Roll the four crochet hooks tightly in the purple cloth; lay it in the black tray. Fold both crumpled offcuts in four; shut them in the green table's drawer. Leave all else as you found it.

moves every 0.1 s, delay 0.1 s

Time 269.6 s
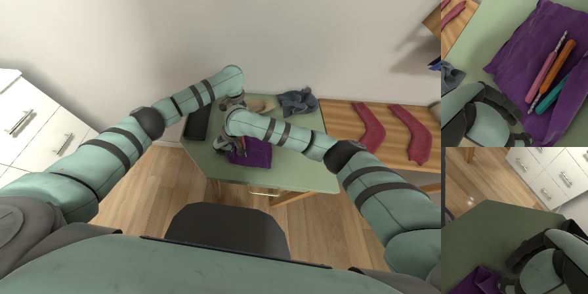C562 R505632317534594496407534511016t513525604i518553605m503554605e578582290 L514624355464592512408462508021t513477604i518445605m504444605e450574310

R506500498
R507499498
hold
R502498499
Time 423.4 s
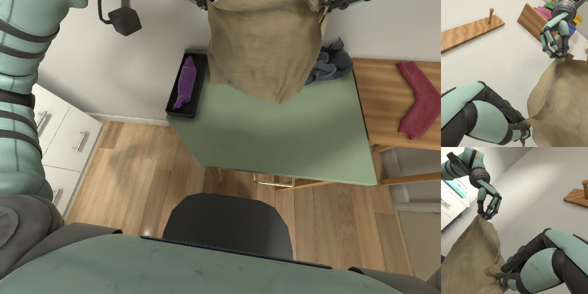C570 R545534329452582531432443545000t512532605i518542605m504544605e627544259 L494534334545582535436557449000t513468606i517457606m503461606e396547295

hold
hold
hold
hold
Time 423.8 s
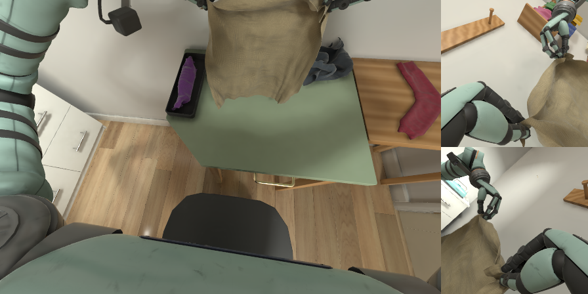C570 R545534329452582531432443545000t512532605i518542605m504544605e627544259 L494534334545582535436557449000t513468606i517457606m503461606e396547295

hold
hold
hold
hold
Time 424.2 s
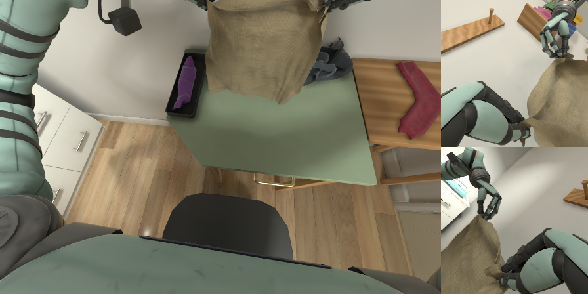C570 R545534329452582531432443545000t512532605i518542605m504544605e627544259 L494534334545582535436557449000t513468606i517457606m503461606e396547295

hold
hold
hold
hold
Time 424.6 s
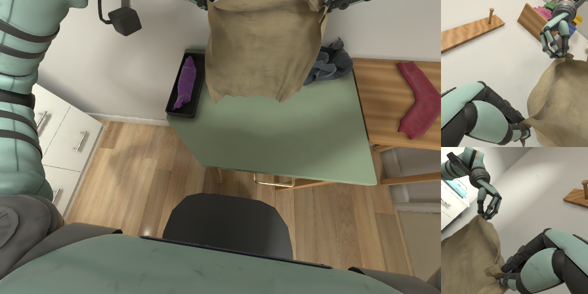C570 R545534329452582531432443545000t512532605i518542605m504544605e627544259 L494534334545582535436557449000t513468606i517457606m503461606e396547295

hold
hold
hold
hold
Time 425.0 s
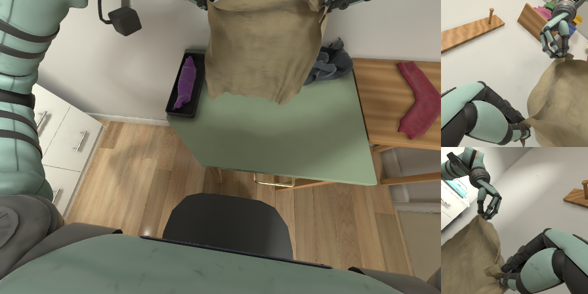C570 R545534329452582531432443545000t512532605i518542605m504544605e627544259 L494534334545582535436557449000t513468606i517457606m503461606e396547295

hold
hold
hold
hold
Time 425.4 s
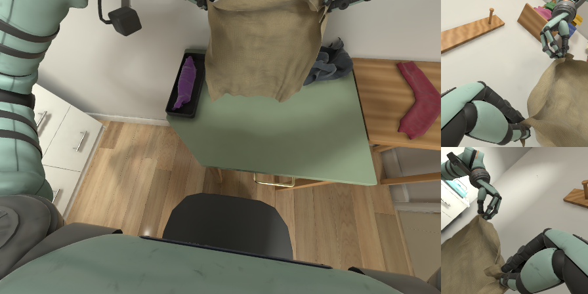C570 R545534329452582531432443545000t512532605i518542605m504544605e627544259 L494534334545582535436557449000t513468606i517457606m503461606e396547295

hold
hold
hold
hold
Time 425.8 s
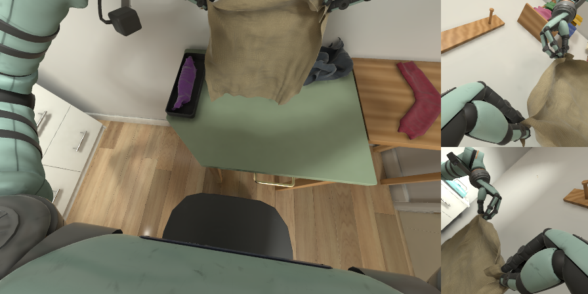C570 R545534329452582531432443545000t512532605i518542605m504544605e627544259 L494534334545582535436557449000t513468606i517457606m503461606e396547295

hold
hold
hold
hold
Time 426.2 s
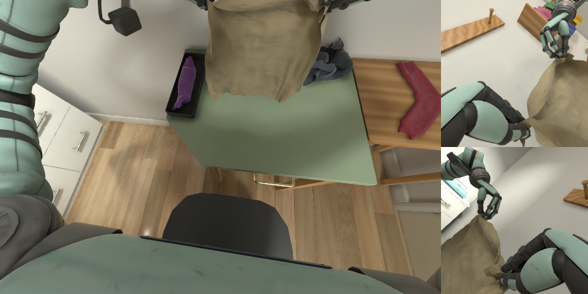C570 R545534329452582531432443545000t512532605i518542605m504544605e627544259 L494534334545582535436557449000t513468606i517457606m503461606e396547295

hold
hold
hold
hold
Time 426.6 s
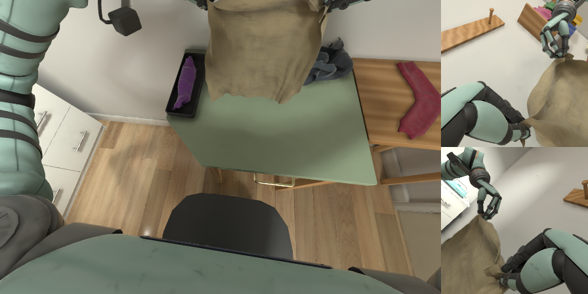C570 R545534329452582531432443545000t512532605i518542605m504544605e627544259 L494534334545582535436557449000t513468606i517457606m503461606e396547295

hold
hold
hold
hold
hold
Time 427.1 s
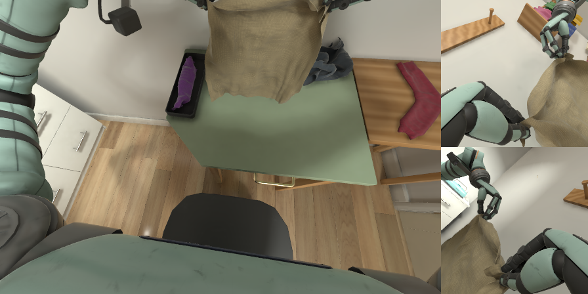C570 R545534329452582531432443545000t512532605i518542605m504544605e627544259 L494534334545582535436557449000t513468606i517457606m503461606e396547295

R501500489 L499500490500503500500
R502501479500499499500 L499501480500505501500
R503501475499498499500 L499501475500505501500
R503501476499498499500 L498501476499505501500
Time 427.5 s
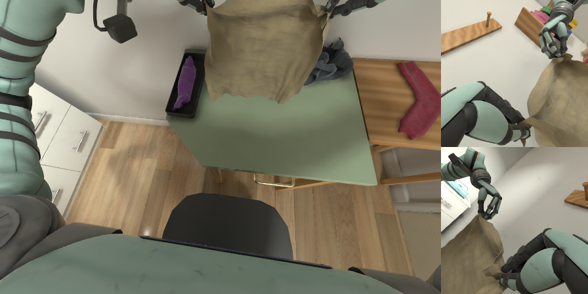C571 R545534324452582531431443545000t512532605i518542605m504544605e629543255 L493534330546582534434557451000t513468606i517457606m503461606e394547293

R502501477499498499500 L498502477499506502500
R502502478499498498500 L499502478499506502500
R501503481 L498502482499504501500
R499503484499498499500 L498503485499503501500
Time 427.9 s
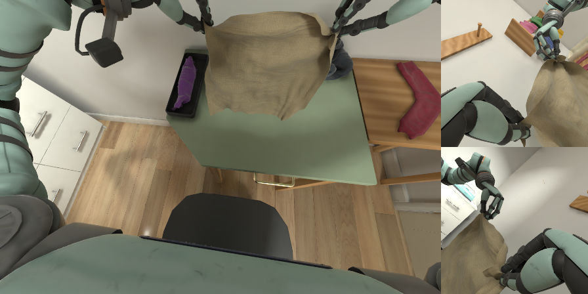C570 R546536315453584529429445544000t512532605i518542605m504544605e632541247 L493536320546584529429555456000t513468606i517457606m503461606e391546291

R498503486499498498500e502495493 L498503486499503502500
R498503487499498498500 L498503487499503502500
R498503486499498498500 L498503487499503502500
R498503487499498499500 L498504487499503502500
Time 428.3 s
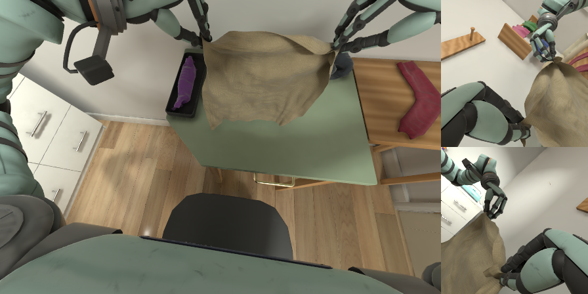C570 R546538308454585526426447542000t512532605i518542605m504544605e634539242 L493538314546585526426553458000t513468606i517457606m503461606e389545289

R498504487499498499500 L498504487499503501500
R499504488499499498500 L498504488499503501500e498505497
R499507493499499498500 L499506493499502501500
R500510499 L500510499499501502500
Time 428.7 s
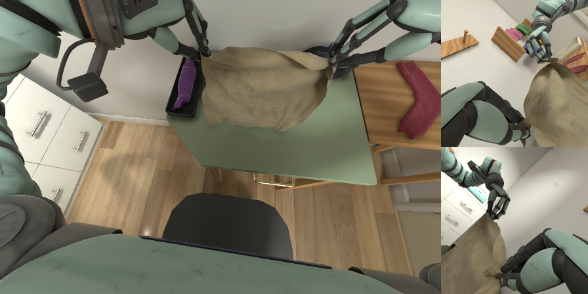C570 R545540303456586524424450541000t512532605i518542605m504544605e634538239 L492540309545586523423550461000t513468606i517457606m503461606e387545287

R501512503499500499500 L500512503
R501511503499500498500 L500511504499500501500
R500511502499500498500 L500511503499500501500
R500511504 L500511503500500502500
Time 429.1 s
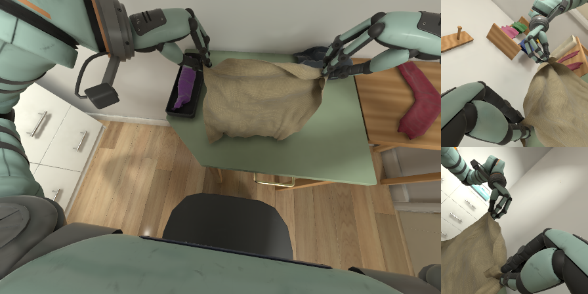C570 R546546304457588523423452542000t512532605i518542605m504545605e634540239 L492546310543588521422548461000t513468606i517457606m503461606e387548287

R501513510499501499500 L501513510500499502500
R502514517499502498500 L502514517499498501500
R502515520500503498500 L503515520499498501500
R503515521500503499500 L503516520499498501500
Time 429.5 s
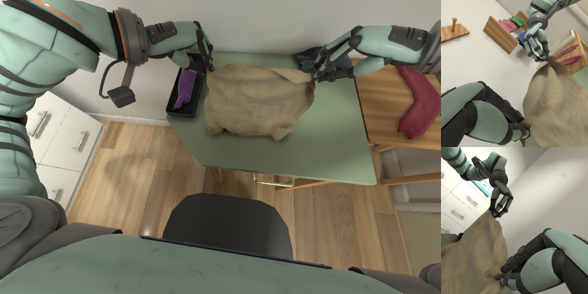C570 R546552309459589522423454543000t512532605i518542605m504544605e633544243 L493552315541589521421546459000t513468606i517457606m503461606e389552288

R503515520499502499500 L502515520500497501500
R502515519499502498500 L502515520500497501500
R502515519500503498500 L502515520500498502500e510515504
R502515520500503499500 L502515520500498502500
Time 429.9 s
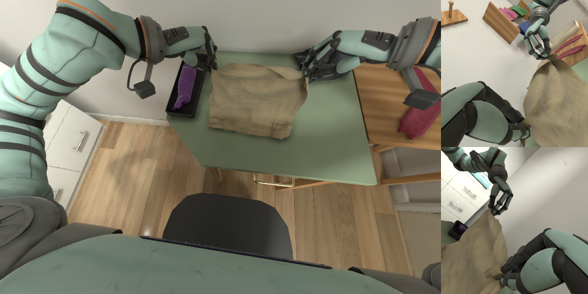C570 R547559318462590522423456546000t512532605i518542605m504544605e631549249 L494560324539590521422544456000t513468606i517457606m503461606e392558289

R503515520500503499500 L503515520500497501500
R503515520500503499500 L503515520500497501500
R503515521500502499500 L502515521500497501500
R502515522499502498500 L502515522499497501500
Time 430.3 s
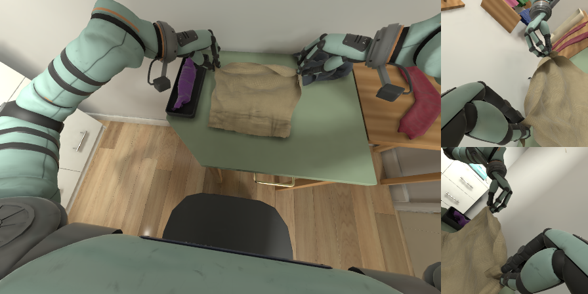C570 R548567328464590523425457550000t512532605i518542605m504544605e628555253 L495567334536591522422542453000t513468606i517457606m503461606e396563290

R502515522499503498500 L502515522499497501500
R502515522500503499500 L503515522500496501500
R503515522500503499500 L503514522500496501500
R503515522500503498500 L503514522500497501500
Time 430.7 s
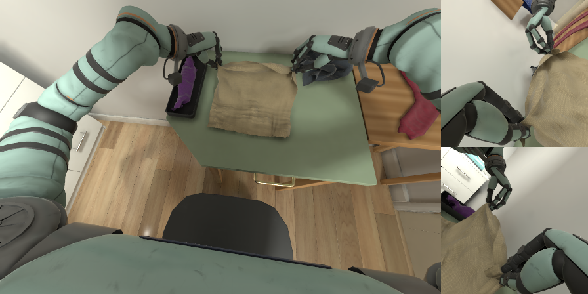C570 R549574338466591523426459553000t512532605i518542605m504544605e624560259 L496575344534592522424540449000t513468606i517457606m503461606e401567292

R503515522 L503515522500497501500
R503515522499502499500 L503515523500497501500
R502515523499503499500 L502515523500496501500
R502514521500503499500 L502514520499496501500
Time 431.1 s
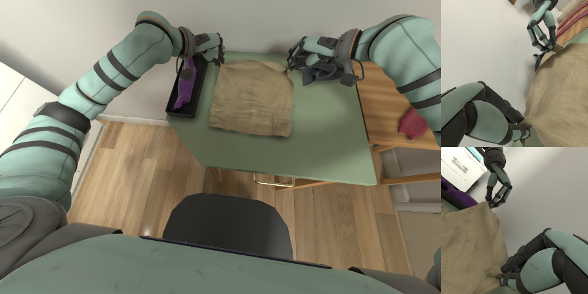C570 R550582348468592522426461556000t512532605i518542605m504544605e618564265 L497582355531592523426539445000t513468606i517457606m503461606e406570294

R501507512 L501508512
hold
L500497498501500500500
hold
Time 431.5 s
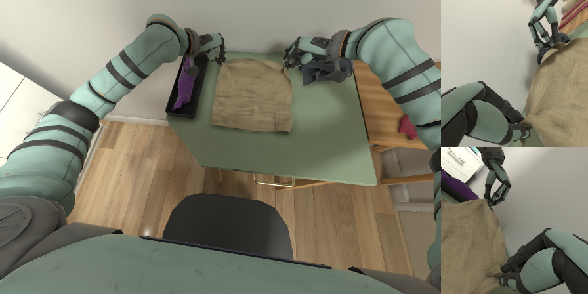C571 R551586354470592523428462557000t512532605i518542605m504544605e615566268 L498586360530593523427537442000t513468606i517457606m503461606e410571295

hold
R501494492500499499500 L499495492500498500500
R501490485500497499500 L497490485500497500500
R501488481500497500500 L496487482500497500500
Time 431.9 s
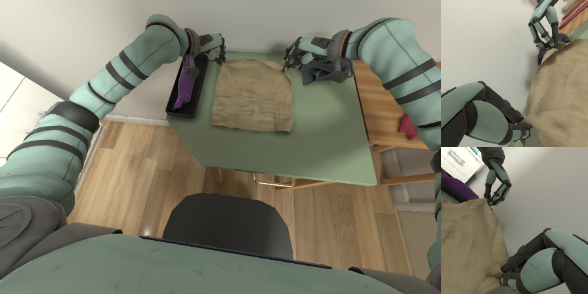C571 R551585353470593523427462557000t512532605i518542605m504544605e616565267 L498586359529593523428537442000t513468606i517457606m503461606e409571295

R501488481500497500500 L497488481500497500500
R500491481499496500500 L498491481500496501500
R499494481499496499500 L497494481499496501500
R500494481499496499500 L497495481499497501500
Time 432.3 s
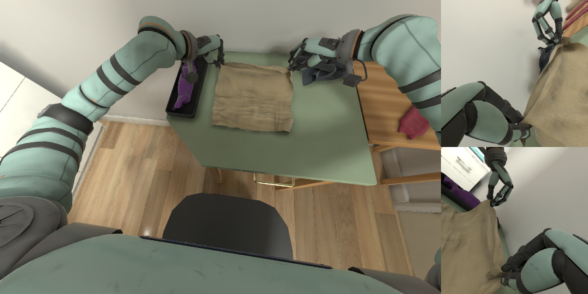C570 R552581345469593521424463553000t511533604i518543605m504544605e620563263 L497581352527593525431537438000t513468606i517457606m503461606e406571294

R500494480499496499500 L497494481499497501500
R499495480499496499500 L497494480498496501500
R499496480499496498500 L497496480498496502500
R499499480499496498500 L497500480499496502500
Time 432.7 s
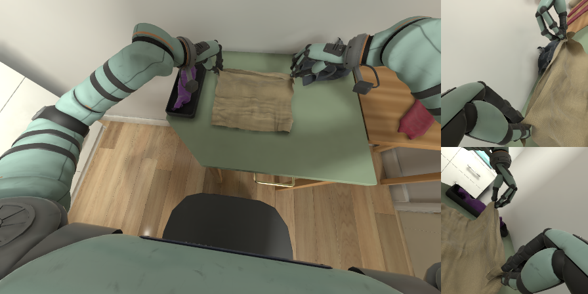C570 R551580337470593519421464549000t511534604i518543606m504544605e623561259 L496580343525594525434535433000t513468606i517457606m503461606e404571292

R498503479499496498500 L497503479499496502500
R497505479499496498500 L497505479498496502500
R498505479498496498500 L497505479498496502500e501508496
R498505479498496498500 L497505478498495501500
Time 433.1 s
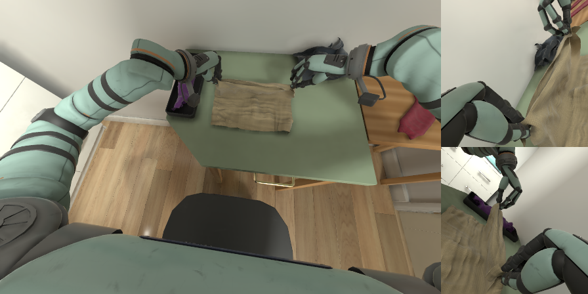C570 R551581328471595516417467545000t511534604i518543606m504545605e626560255 L495581335521595525438532429000t513468605i517457606m503461606e403572291

R497506479499496498500 L497506479498495501500
R497508481499496497500 L497509481497496502500
R498511484498496497500 L498511483497496503500
R498512485498497497500 L498512484497496502500
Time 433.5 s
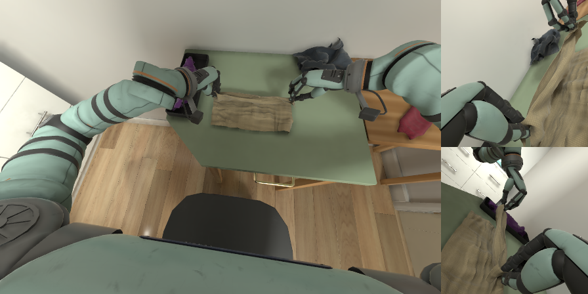C570 R550585320474596513413471541000t511534604i518543606m504545605e628559251 L494585326518596523443529423000t513468605i517457606m503461606e403576289

R498512484498497497500 L498512485497496502500
R498512484499497497500 L498512484497495502500
R498512485499497497500 L498512485498495502500
R498512487498497497500 L498512487498496502500
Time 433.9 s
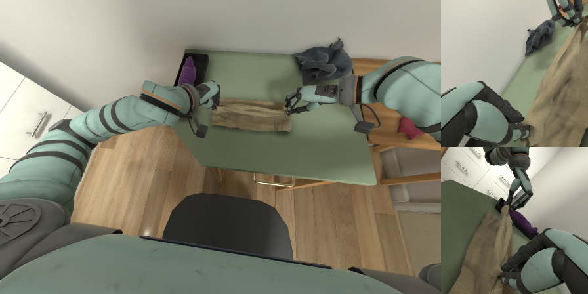C570 R549590313477597509410476537000t511534604i518543606m504545605e629560248 L493590319514597520448524418000t513468605i517457606m503461606e405579288

R498511489498496497500 L498512489497497502500
R498511490499496496500 L498512491496497502500
R499511492499497496500 L498511491497497502500
R499507495499498498500 L499506494498498502500
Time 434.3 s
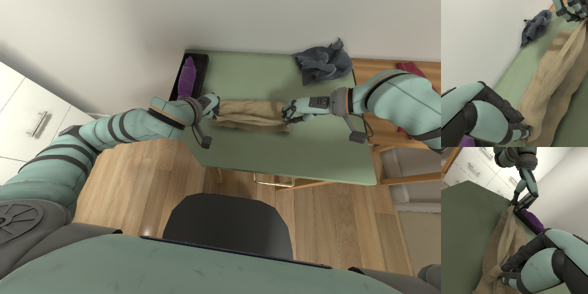C570 R548596308481598506408480533000t511534604i518543606m504545605e629561248 L493596315510598517452519415000t513468605i517457606m503461606e407583286

hold
hold
hold
R501497500 L499497500
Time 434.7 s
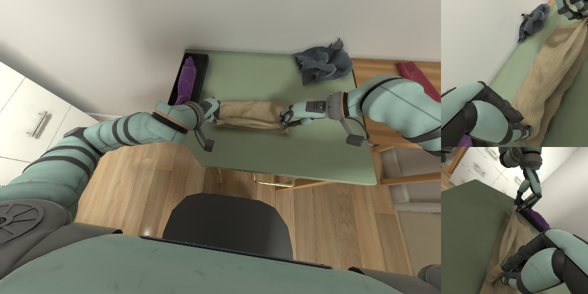C570 R548598307483598505407482531000t511534604i518543606m504545605e628561248 L493598313508599515453517413000t513468605i517457606m503461606e408585285

R502488507 L500489507
R503478514 L501480514
R503474517 L501476517
R503474518 L501477517
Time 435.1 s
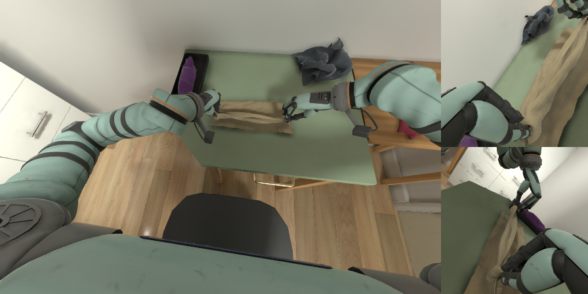C570 R549592311483598505407482531000t511534604i518543606m504545605e628559250 L493593317508599515453517413000t513468605i517457606m503461606e409582288

R503476518 L501479517
R503478518 L501481517
R503479518 L501483518
R503480519 L502484518
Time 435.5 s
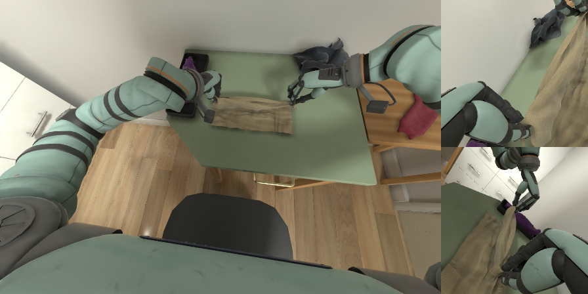C570 R550583319483598505407482531000t511534604i518544606m504545605e626555256 L494585325508599515453517413000t513468605i517457606m503461606e411576294

R503480519 L502483517
R502481519 L501484517
R502487518 L501490516
R502494517 L501496515
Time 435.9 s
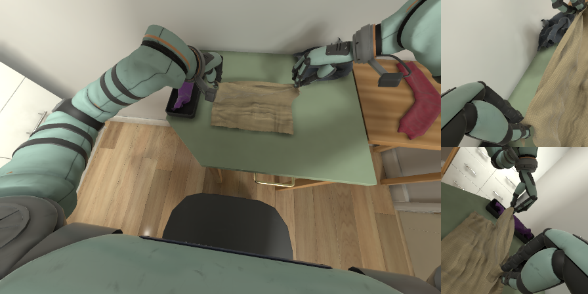C570 R551576327483598505407482531000t511534604i518544606m504545605e623552262 L495579333508599515453517413000t513468605i517457606m503461606e413571298

R502497516 L501499515
R503497516 L501499515
R503497516 L501499515
R502499514 L500499513
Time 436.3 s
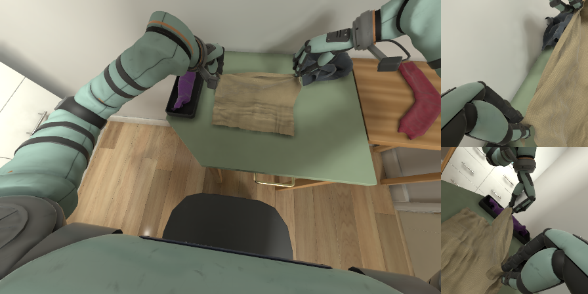C570 R552575335483598505407482531000t511534604i518544606m504545605e620552267 L496579339508599515453517413000t513468605i517457606m503461606e414570299

R500503503 L499503503
R499508490 L498506492
R499511484 L498508487
R498512484 L498509487
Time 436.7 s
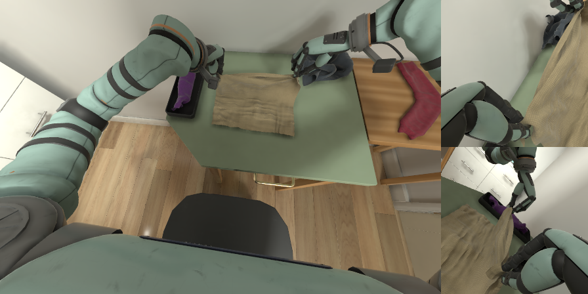C570 R552578334483598505407482531000t511534604i518544606m504545605e619554268 L496581339508599515453517413000t513468605i517457606m503461606e415572298

R499512485 L497509488
R499512484 L497509487
R498513483 L497510486
R497515482 L497512485
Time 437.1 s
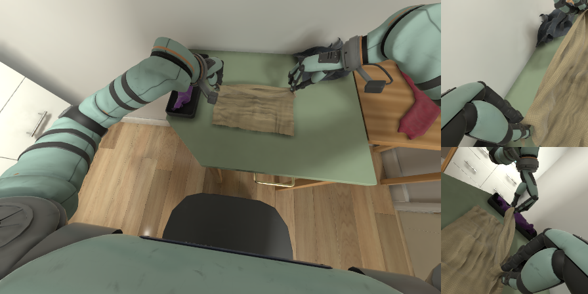C570 R551583328483598505407482531000t511534604i518544606m504545605e622556263 L495586334508598515453517413000t513468605i517457606m503461606e413575295

R498516481 L497513484
R498516481 L497513484
R498516481 L497514484
R498516481 L498513485
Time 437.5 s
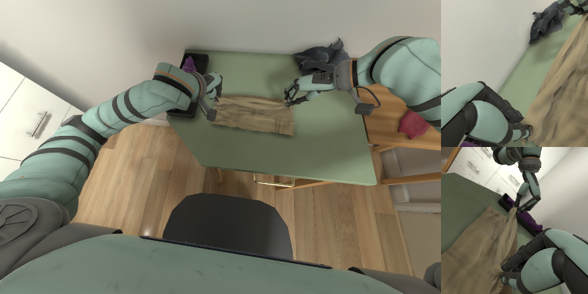C570 R550591320483598505407482531000t511534604i518544606m504545605e625559257 L494592328508598515453517413000t513468605i517457606m503461606e411579291

R498514484 L498511487
R499510488 L498508489
R499509489 L498507490
R499509490 L498507491
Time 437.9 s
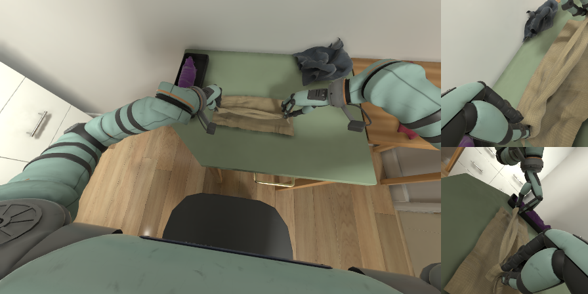C570 R549597314483598505407482532000t511534604i518544606m504545605e627562252 L494597323508598515453517413000t513468605i517457606m503461606e409583288

R499509490 L498507491
R499507490 L498507491
R499504493
L499500498
